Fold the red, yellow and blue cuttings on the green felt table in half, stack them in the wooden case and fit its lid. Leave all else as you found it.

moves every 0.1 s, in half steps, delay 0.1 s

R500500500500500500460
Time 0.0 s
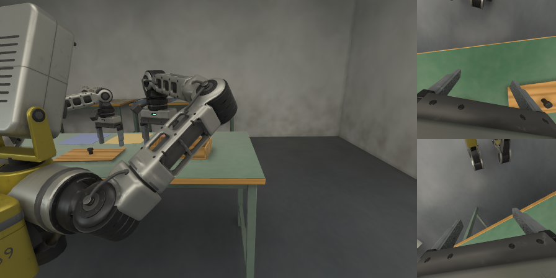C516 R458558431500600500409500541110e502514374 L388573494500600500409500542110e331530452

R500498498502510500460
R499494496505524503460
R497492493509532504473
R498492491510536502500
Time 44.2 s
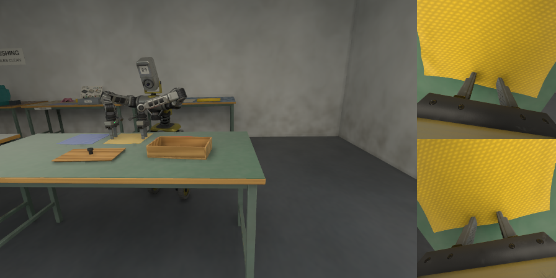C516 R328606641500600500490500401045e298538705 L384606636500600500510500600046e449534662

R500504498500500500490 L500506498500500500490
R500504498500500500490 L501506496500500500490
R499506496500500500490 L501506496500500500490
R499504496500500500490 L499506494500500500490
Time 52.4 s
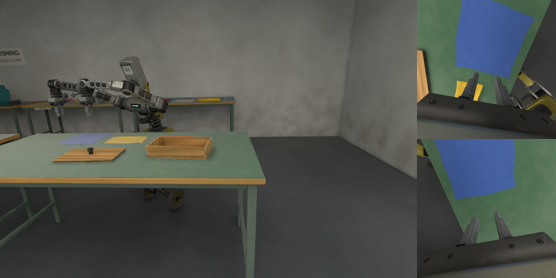C516 R237564648499600500491500400035e257524715 L292563643500600501508499600036e363519645

hold
hold
R510536500500500500510 L511536498500500500510
R520572501 L523572499
R525590500 L530590497500502500500
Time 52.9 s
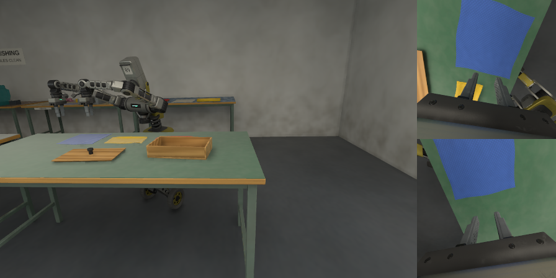C516 R238566648499600500491500400039e256525716 L292566643500600501508499600046e364519643

R525586500500502500500 L529588499
R524586502 L527586498500502502500
R524586502 L525586498
R518580500e489526502 L521580499
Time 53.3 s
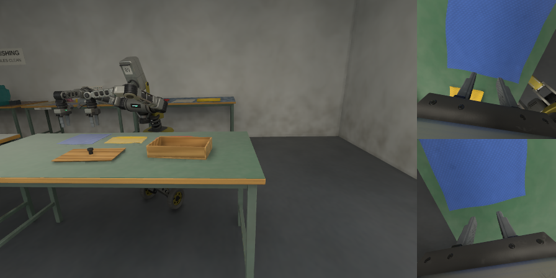C516 R243585648499600500490500400045e251531719 L298585642500600500510500600046e370524635

R513572499499502498500e492522498 L516572500
R508558500 L508558500
R504546501 L502544500
R500532500 L500534500
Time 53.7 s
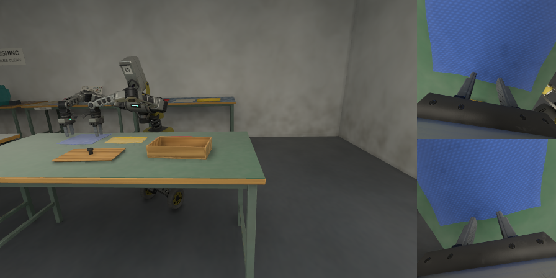C516 R246601648500600500490500401045e249537719 L302601642500600500510500600046e372529631

R500524500 L500524500
R500512500 L500512500
hold
L500506500
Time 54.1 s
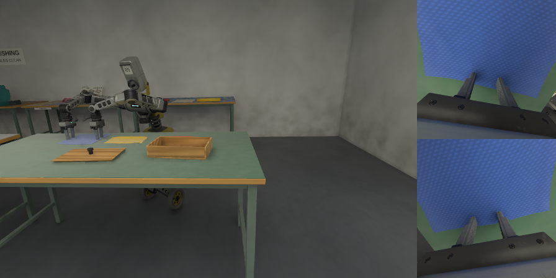C516 R246606648500600500490500401045e249539719 L302606642500600500510500600046e371532630

hold
R500504500502500500490 L500506500500502500490
R500504500502500500490 L500506500500502500490
R500504498500500500490 L500506498500500500490
R499504498500500500490 L501506496500500498490
R499504496500498498490 L499506496500500498490
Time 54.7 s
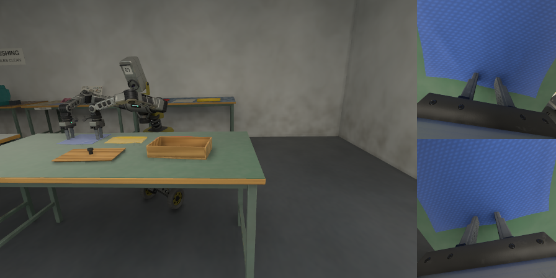C516 R246606648500600500490500401035e249539719 L302606642499600500510500599035e371532630

R499504496500498498490 L499506494500500500490
R499504496500500500490 L499504496500500500490
R499504498500500500492 L500506498500500500491
R499504498500500500492 L500506498500500500492
